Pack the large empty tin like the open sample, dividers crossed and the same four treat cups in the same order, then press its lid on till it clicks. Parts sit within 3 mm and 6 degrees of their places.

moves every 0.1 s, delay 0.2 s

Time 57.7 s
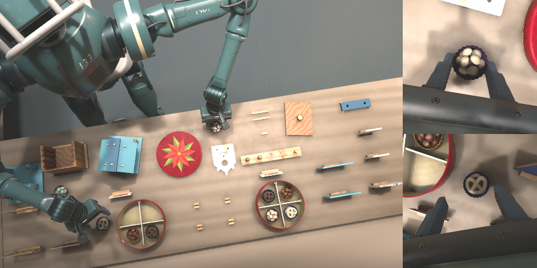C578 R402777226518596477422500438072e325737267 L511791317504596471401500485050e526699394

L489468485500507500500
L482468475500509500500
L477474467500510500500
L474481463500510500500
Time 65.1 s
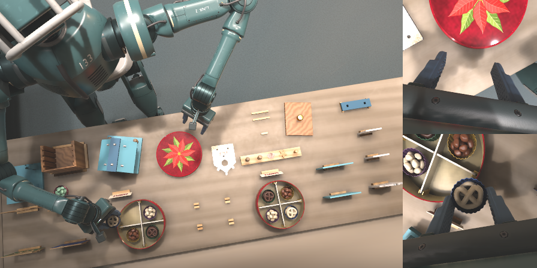C578 R420775227522596481435500424050e339736264 L489778313482594471415500553070e526699393

R524503508500495500500e520503502
R512502505e510502502
R503500501500499499500
R500500500
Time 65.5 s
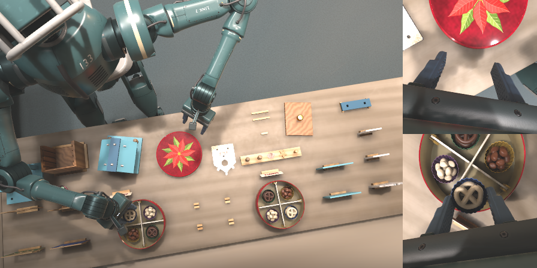C578 R430776231523596483441500419050e348736264 L489778313482594471415500553070e526699393

hold
R499501500
R495510497500502500500
R491519494500503500500
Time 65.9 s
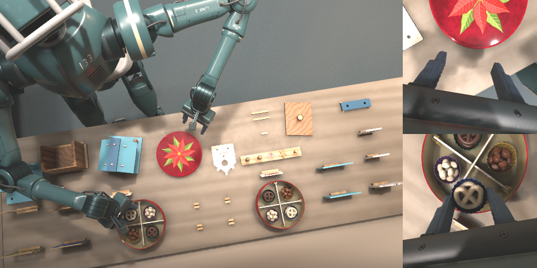C578 R430777231524596483442500419050e348737264 L489778313482594471415500553070e526699393

R492524496
R497525499
R500522500
R500517500
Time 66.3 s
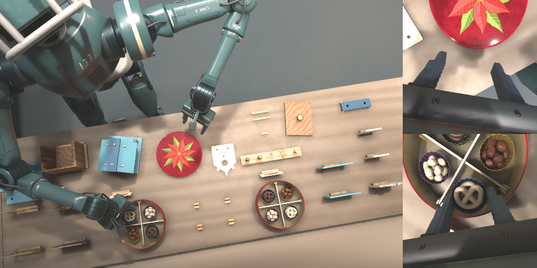C578 R428786229523596482440500420050e346740266 L489778313482594471415500553070e526699393

R500509500
hold
hold
R500501500500500500504
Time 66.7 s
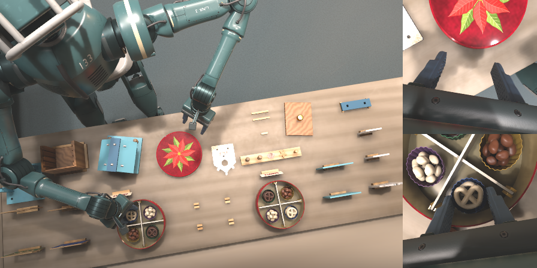C578 R428791229523596482440500420050e346742267 L489778313482594471415500553070e526699393

hold
hold
hold
R500494500
